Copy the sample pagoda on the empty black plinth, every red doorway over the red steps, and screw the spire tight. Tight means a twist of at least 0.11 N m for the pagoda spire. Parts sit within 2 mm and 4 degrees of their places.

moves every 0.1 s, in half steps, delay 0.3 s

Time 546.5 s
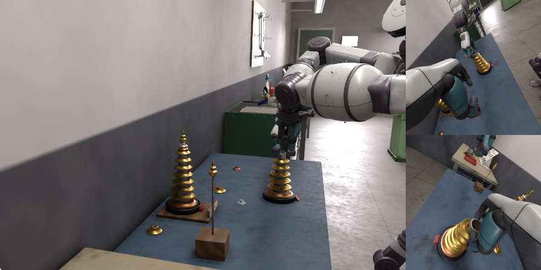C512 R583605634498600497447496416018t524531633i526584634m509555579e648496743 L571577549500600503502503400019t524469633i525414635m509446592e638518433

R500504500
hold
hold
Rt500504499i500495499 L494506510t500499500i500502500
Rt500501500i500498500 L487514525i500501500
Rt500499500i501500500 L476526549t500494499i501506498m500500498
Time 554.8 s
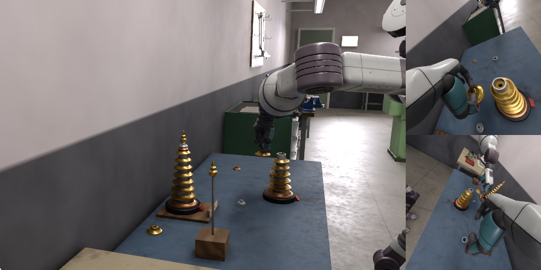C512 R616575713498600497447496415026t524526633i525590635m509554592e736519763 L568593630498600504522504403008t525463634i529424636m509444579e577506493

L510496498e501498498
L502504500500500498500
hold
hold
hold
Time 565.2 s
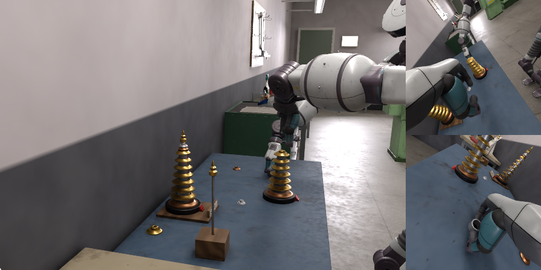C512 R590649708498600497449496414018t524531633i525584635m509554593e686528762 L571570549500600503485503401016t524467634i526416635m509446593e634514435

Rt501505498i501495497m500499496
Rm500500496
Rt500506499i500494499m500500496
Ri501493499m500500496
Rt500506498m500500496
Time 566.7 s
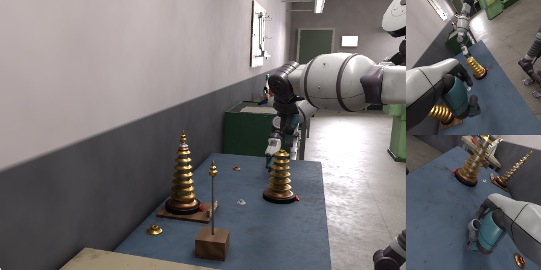C512 R589640706498600497454497411015t524533633i526582635m509555579e687524762 L571570549500600503485503401016t524467634i526416635m509446593e634514435

R485400426500454498500e445466484
R485400427500454498500e440464481
R485400426499454496500e433464477
R485400426500452498500e425464470
R484404424500452498500e424462466
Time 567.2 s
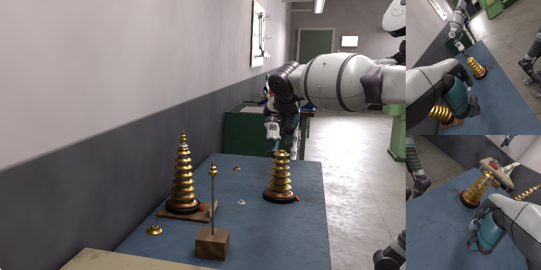C512 R586615689499600497489497401015t524533633i526582635m509555579e676515760 L571570549500600503485503401016t524467634i526416635m509446593e634514435

R483418418500454498500e417468460
R480436406500454498500e406472450
R480458396499452496500e395478438
R478478386500454498500e389486427
R479498382500456498500e386498417
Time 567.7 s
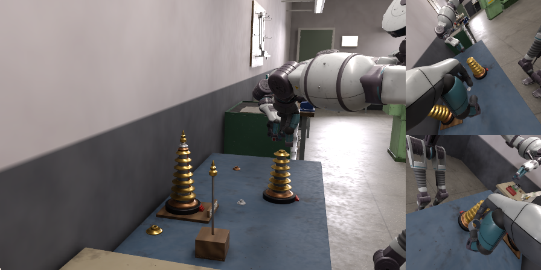C512 R583591669500600497531497405015t524533633i526582635m509555579e656506750 L571570549500600503485503401016t524467634i526416635m509446593e634514435

R479502382500456498500e391506412
R480500396500460500500e409504416
R487508419500470500500e430506430
R492510448500480500500e456504453
R496512474498490500500
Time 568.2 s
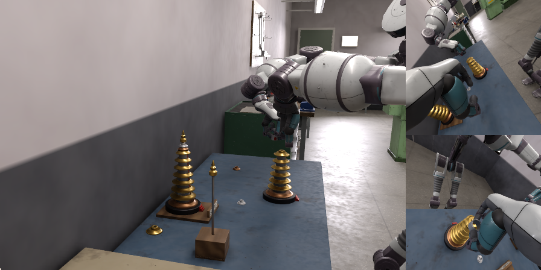C512 R577587639503600498567496426015t524533633i526582635m509555579e628505729 L571570549500600503485503401016t524467634i526416635m509446593e634514435

R498508492
hold
hold
hold
hold
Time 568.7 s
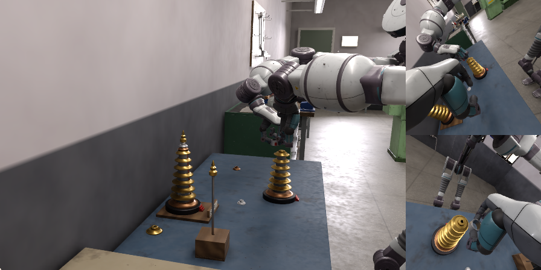C512 R575589629503600498576496435015t524533633i526582635m509555579e622506722 L571570549500600503485503401016t524467634i526416635m509446593e634514435

hold
hold
hold
R502498500500496500500
R503496497500490500500
R507494494500476500500
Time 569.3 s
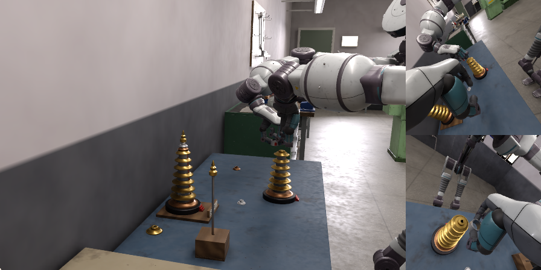C512 R575589629503600497576496435015t524533633i526582635m509555579e622506722 L571570549500600503485503401016t524467634i526416635m509446593e634514435

R509494494500464500500e479492472
R513496493502450500500e473490463
R515498492502442500500e467492454
R518500490502436500500e466496452
R516498490502436500500e468492450
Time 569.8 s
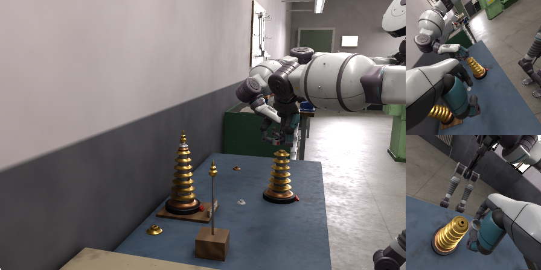C512 R577588629503600498588496452015t524533633i526582635m509555579e619506719 L571570549500600503485503401016t524467634i526416635m509446593e634514435

R518498490502436500500e473490455
R519500492502436500500e476490456
R519500492502434500500e478488460
R517500492502436500500e481486463
R517504492502446500500e485492469
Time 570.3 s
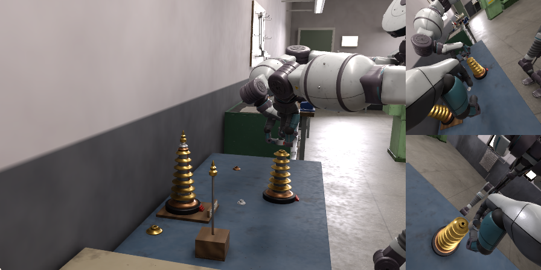C512 R582588626503600500600497508015t524533633i526582635m509555579e612504708 L571570549500600503485503401016t524467634i526416635m509446593e634514435

R513504493502458500500e488494476
R507506496500472500500e492496483
R504506499500484500500e496498493
hold
hold
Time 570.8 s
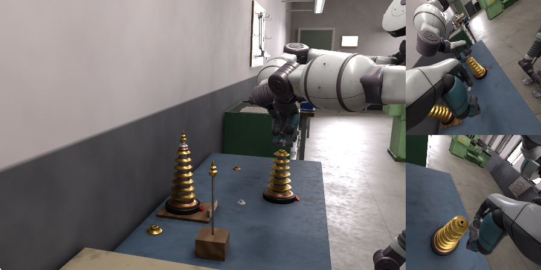C512 R586589624503600502584496555015t524533633i526582635m509555579e607502699 L571570549500600503485503401016t524467634i526416635m509446593e634514435

hold
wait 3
R500500502500496502500
R499502504500490502500
R498504511500482500500
R499508515500474500500e499496496
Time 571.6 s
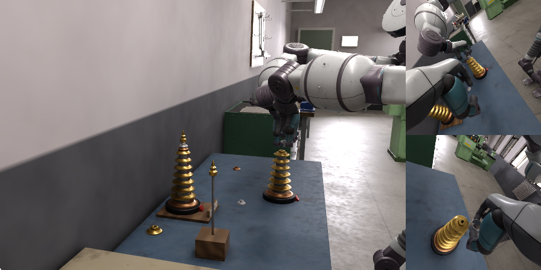C512 R586589625503600502582497558015t524533633i526582635m509555579e607502698 L571570549500600503485503401016t524467634i526416635m509446593e634514435

R498508519500468500500e502464491
R499508521500464500500e504454491
R499508521500464500500e503472495
R501512520502468500500e503492503
R498512519502476500500e503496505
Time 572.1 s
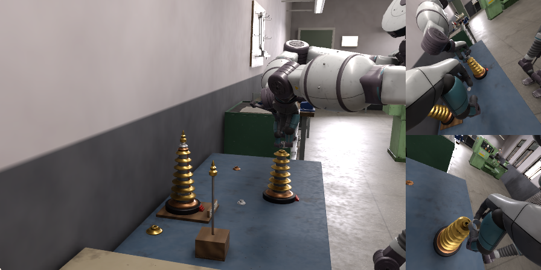C512 R585591628502600502568497573015t524533633i526582635m509555579e607499698 L571570549500600503485503401016t524467634i526416635m509446593e634514435

R497510515500484502500e503500505
R500518508e501508504
R499520504
R499516502
R500518502
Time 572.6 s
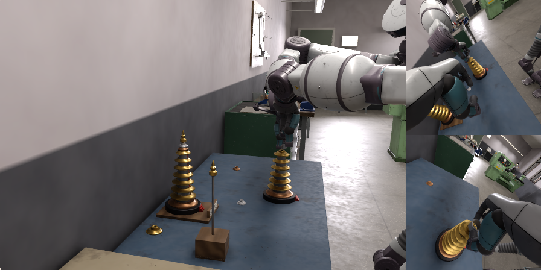C512 R585595633502600503549496587015t524533633i526582635m509555579e608496699 L571570549500600503485503401016t524467634i526416635m509446593e634514435

R500512500
R500508500
hold
hold
hold
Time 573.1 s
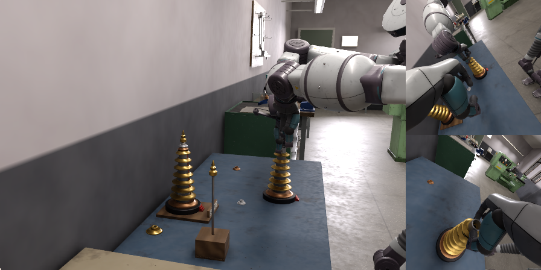C512 R585598633501600503549496587015t524534633i526582635m509555579e608498699 L571570549500600503485503401016t524467634i526416635m509446593e634514435

Rt500504499i501494498
Rt500501500i500498500
Rt500499500i500501500
hold
Rt500499500
Rt500499500i500501500
Rt500496500i500503500
Rt500494500i499506500m500499504
Rm500499508
Rt500498501i499502500m500498509
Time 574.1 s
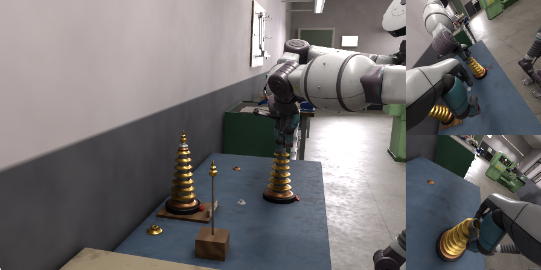C512 R585599633501600503549496587018t524532633i526584635m509555579e608499699 L571570549500600503485503401016t524467634i526416635m509446593e634514435

Rt500501501m500500508
Rt500501500i500499500m500501506
R500498500500502500500
R500496498500510500500m500500502
R500494498500520500500
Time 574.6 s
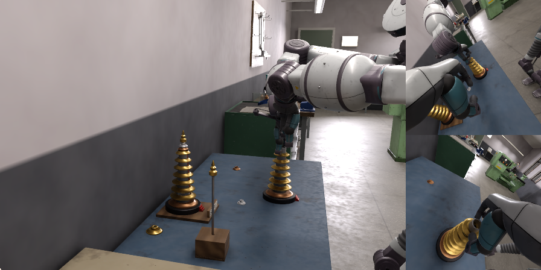C512 R585599633501600503549496587024t524527634i525589635m509554590e608499699 L571570549500600503485503401016t524467634i526416635m509446593e634514435

R498496500500534500500m500500501e501506506
R498498500500548500500
R498500500500558500500e506514517
R498500500500562498500
R498500499500564498500e512516526
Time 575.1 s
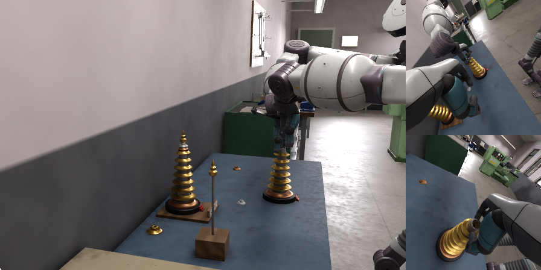C512 R585598633502600503565497576023t524527633i525588635m509554593e608500700 L571570549500600503485503401016t524467634i526416635m509446593e634514435

R500500500498564500500
R500500500498564500500e521510538
R500502500498564500500
R498500500500564500500e524510540
R498500500498564500500
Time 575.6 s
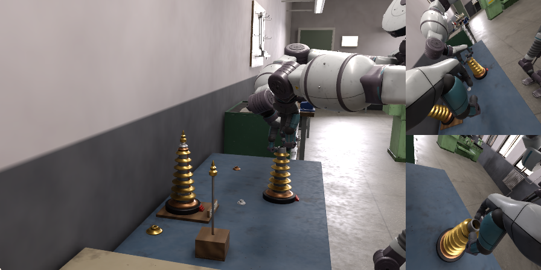C512 R584597633503600502594497534024t524527633i525588635m509554593e610503705 L571570549500600503485503401016t524467634i526416635m509446593e634514435

R498500500498564500500e534506550
R499500502498564500500
R499500502498564500500e541502552
R500502502498564500500
R500500500498564500500e547496553
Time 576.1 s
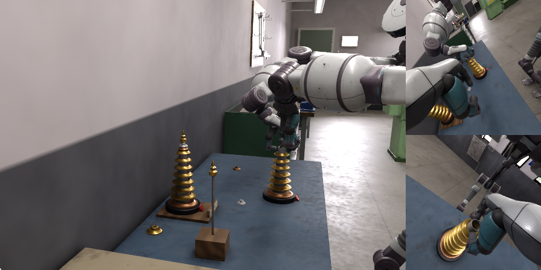C512 R584598632503600500597497476024t524527633i525588635m509554593e617506716 L571570549500600503485503401016t524467634i526416635m509446593e634514435

R500500500496564501500
R499500502496564501500e551492550
R500500502498564500500
R500498502499564502500
R500500502499564502500e553478541
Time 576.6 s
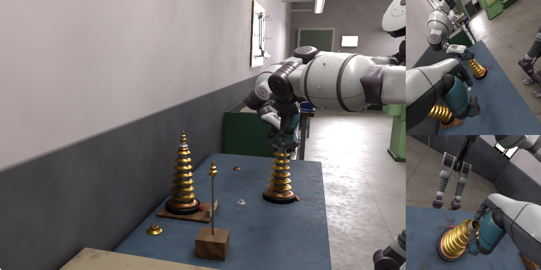C512 R584598633503600499567497426024t524527633i525588635m509554593e628505729 L571570549500600504485504401016t524467634i526416635m509446593e634514435

R500500502499564502500
R502500501499562502500e543456525
R502500501499562502500e539452520
R502498501499562502500e531444509
R502496500499554502500
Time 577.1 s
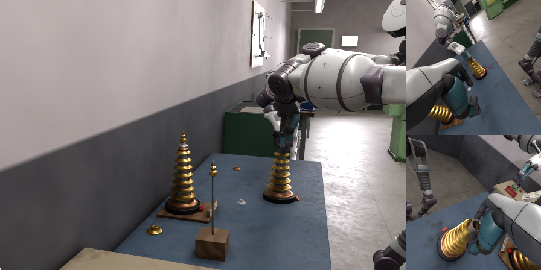C512 R583598633501600498508498400024t524527633i525588635m509554593e642497740 L571570549500600503485503401016t524467634i526416635m509446593e634514435

R504504499500544502500
R498496500501538504500 L498496499500500500500
R500500502500530502500e481396435 L500502498
R502498501500522500500e487438454
R506500499500514500500
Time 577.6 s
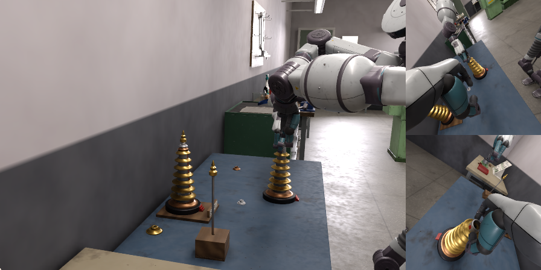C512 R583598633499600497460497408024t524527633i525588635m509554593e643475733 L571570549500600503485503401016t524467634i526416635m509446593e634515435

R506502499500512500500e514546536
R500500502500516500500
R499500504500516500500
R499498502500516502500
R500500498500516502500
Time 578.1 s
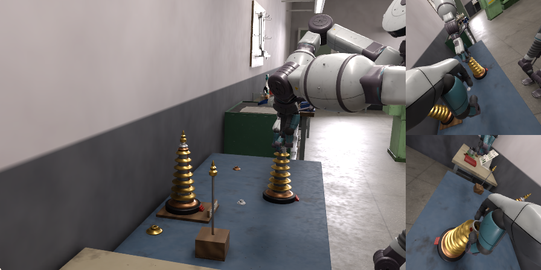C512 R584598633498600497444497417024t524527633i525588635m509554593e645476734 L571570549501600503485503401016t524467634i526416635m509446593e634514435

R500500498500520500500
R500500500500530500500e518574535 Le500500502
R500500502500538500500
R500502502500532502500
R500500500500520502500
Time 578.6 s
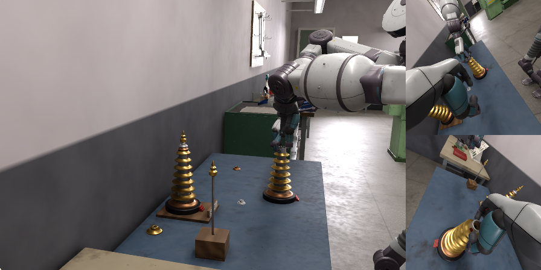C512 R584598633498600498431497428024t524527633i525588635m509554593e650491743 L571570549500600503485503401016t524467634i526416635m509446593e634514435

hold
hold
hold
hold
Rt500501500
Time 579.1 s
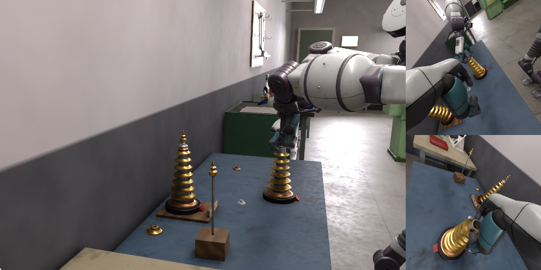C512 R584598634497600498418497443024t524527633i525588635m509554593e651499746 L571570549500600503485503401016t524467634i526416635m509446593e634514435

hold
R500498500
R500494500
R500486500
R500474500
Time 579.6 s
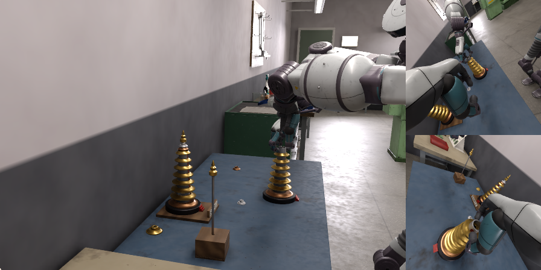C512 R584598634497600499418497443023t524528633i525588635m509554593e651499746 L571570549501600503485503401016t524467634i526416635m509446593e634514435

R503464503
R508458517500496500500e528460508
R516456535500492500500e552468523
R526456558500488500500e588490541 Le500498500
R536458578498484500500e615518555
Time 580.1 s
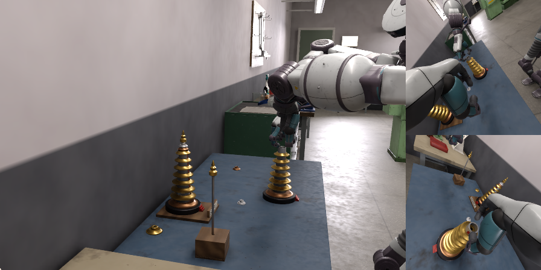C512 R584590635497600499418497442023t524528633i525588635m509554593e655493747 L571570549501600503485503401016t524467634i526416635m509446593e634514435

R544464594500482498500e630526556 Le500496498
R544462601500480498500
R546466600500478498500e632544539
R543462599500478498500e628554532
R546464600500478498500e618548522
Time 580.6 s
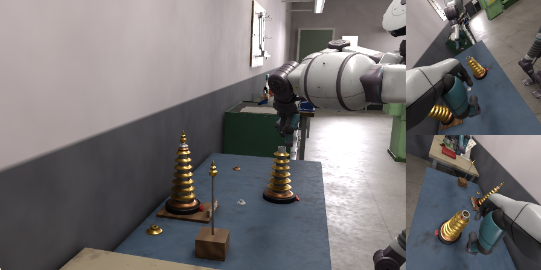C512 R593581653497600498426496432023t524528633i525588635m509554593e677495757 L571570549500600503485503401016t524467634i526416635m509446593e634513435

R545466598500480498500
R541470589501482498500
R534474574501484498500
R520482553501488496500
R511490530
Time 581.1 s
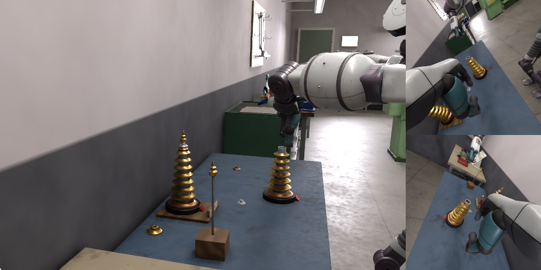C512 R605571679496600497441495420023t524528633i525588635m509554593e711507765 L571570549500600503485503401016t524467634i526416635m509446593e634513435

R503496514501498498500
R501500504
hold
hold
hold
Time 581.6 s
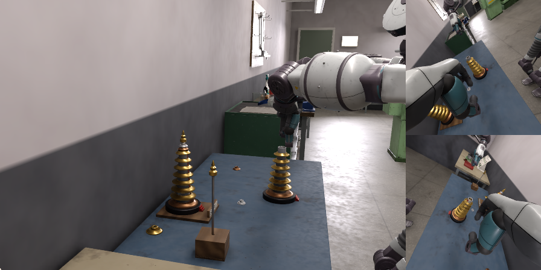C512 R609567689497600497447496415023t524528633i525588635m509554593e722511765 L571570549501600503485503401016t524467634i526416635m509446593e634513435

B500496500
B500490500
B500484500
B500479501
B500473501
B500469501
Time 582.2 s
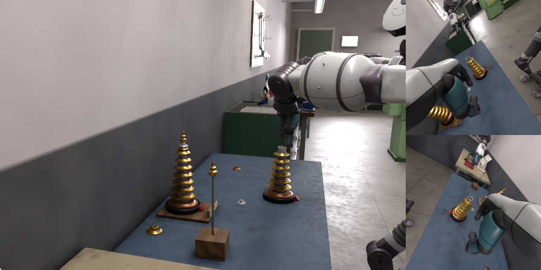C512 R610567691498600498447497415023t524528633i525588635m509554593e722511768 L572570552501600504485504401016t524467634i526416635m509446593e635513439

B500467501
B500465501
B500464501
B500464501
B500465501
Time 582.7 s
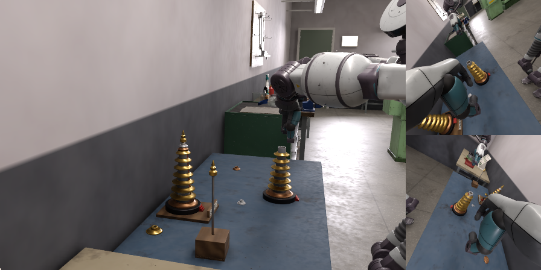C512 R614567706498600497447496415023t524528633i525588635m509554593e725511780 L576570566501600503486503401016t524467634i526416635m509446593e638513451

B500467501
B500470500
B500475500
B500480501
B500485501
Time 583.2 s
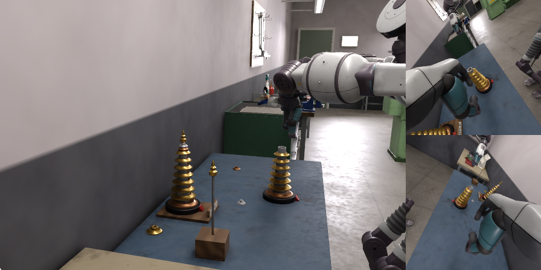C512 R619567725498600497447496415023t524528633i525588635m509554593e730511802 L581570585500600503486503401016t524467634i526416635m509446593e644513472

B500491500
hold
hold
hold
hold
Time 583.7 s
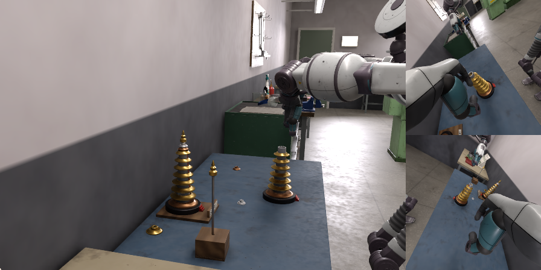C512 R620568732498600497447496415023t524528633i525588635m509554593e732511808 L583570592500600503486503401016t524467634i526416635m509446593e646513478

hold
hold
hold
hold
hold
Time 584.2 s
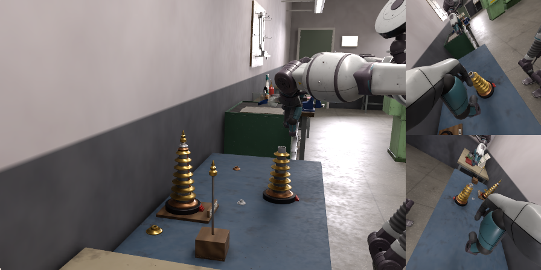C512 R620567731498600497447496415023t524528633i525588635m509554593e732511808 L583570591500600503486503401016t524467634i526416635m509446593e646513478

L487500495500496500500t500498500i500502500
L471500490500488500500t500498499i500503499
L445500484500478500500t500499500i500501500
L420500475500470500500t500499499i500502499
L398502466500462500500t501495498i501505498m500500497
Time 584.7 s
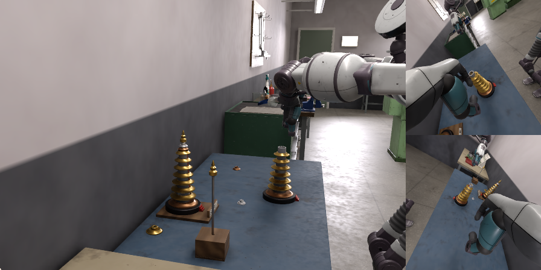C512 R620567731498600497447496415023t524528633i525588635m509554593e732511808 L580570590500600503490503401014t524466633i526418635m509446593e646513478

L385502463500456500500t500501500i500500501m500499500
L378502462500454502500t500501501m500500501e476488512
L378500461499452502500e471484517
L378500461499452502500e471486517
L378504462499454504500e468486520
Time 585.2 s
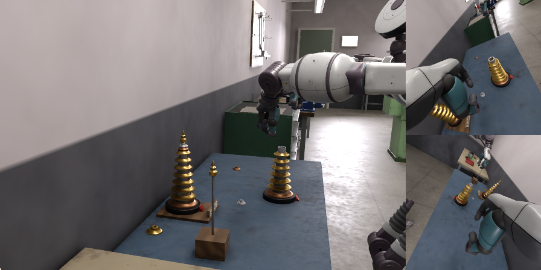C512 R620567731498600497447497415023t524528633i525588635m509554593e732511808 L553570582501600504524504403012t524465633i526419635m509445592e641511481

L380512462499454504500e461486526
L382520462499452502500
L387536463499452502500
L389546464497452505500
L389554466497454505500e448494541
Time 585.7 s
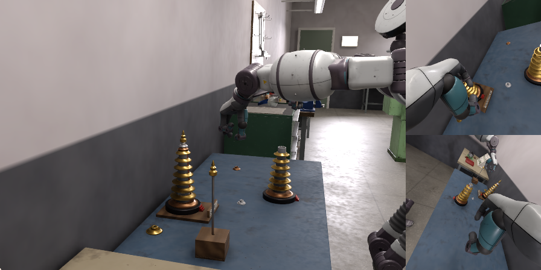C512 R620567731498600497447497415023t524528633i525588635m509554593e732510808 L522572572500600504562503422012t524465633i526418636m509446593e631508487

L389556466499454502500e440490551
L391558466499452502500e439496555
L391558466497452505500e434500562
L391562464497452503500e434506571
L393560465497454503500e430512580
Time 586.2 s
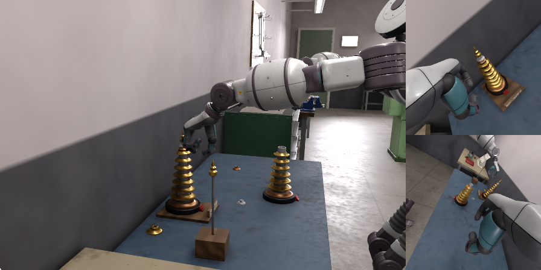C512 R620567731498600497447497415023t524528633i525588635m509554593e732511808 L495584563499600503587502451012t524465633i526418636m509446593e619507497

L400556468497458505500
L414558473497462505500
L438556480497472503500
L462552488497482503500
L482550494
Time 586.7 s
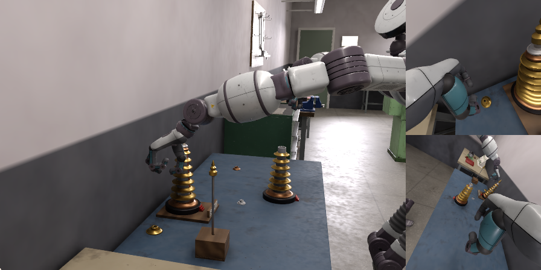C512 R620567731498600497447497415023t524528633i525588635m509554593e732511808 L468599555498600502599502489012t524465633i526418636m509446593e601510516

L495548497e490518519
L500548498
L500548498
L500550500
L500548500
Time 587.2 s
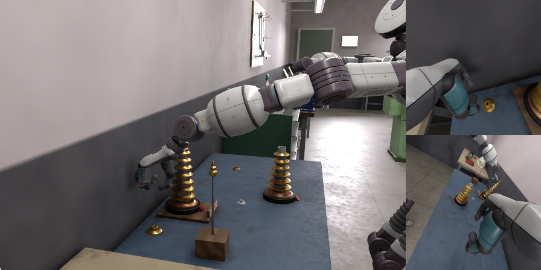C512 R620567731498600497447496415023t524528633i525588635m509554593e732511808 L461613552497600501600503500012t524465633i526418636m509446593e593519528

L500548500
L500548500
L500546500
L500546500e494524518
L500544500
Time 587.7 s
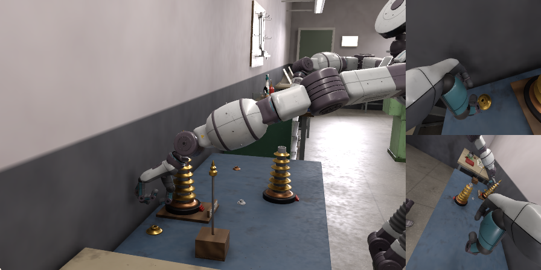C512 R620567731498600497447496415023t524528633i525588635m509554593e732511808 L460626552497600500600503500012t524465633i526418636m509446593e591528532

L500536500
L500526500
L500514500
L500506500
hold
